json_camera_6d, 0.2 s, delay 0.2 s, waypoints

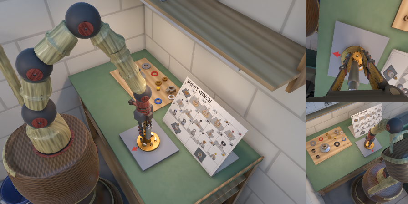R -44 152 1282, 1 69 72, 62 -57 54, 31. Base. Camera 1104, 0 -69 -72
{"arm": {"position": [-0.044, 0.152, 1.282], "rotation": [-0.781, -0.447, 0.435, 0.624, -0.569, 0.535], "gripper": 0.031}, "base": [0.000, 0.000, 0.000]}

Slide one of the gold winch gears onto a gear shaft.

{"arm": {"position": [-0.044, 0.158, 1.288], "rotation": [-0.787, -0.447, 0.425, 0.617, -0.570, 0.542], "gripper": 0.022}, "base": [0.000, 0.000, 0.000]}
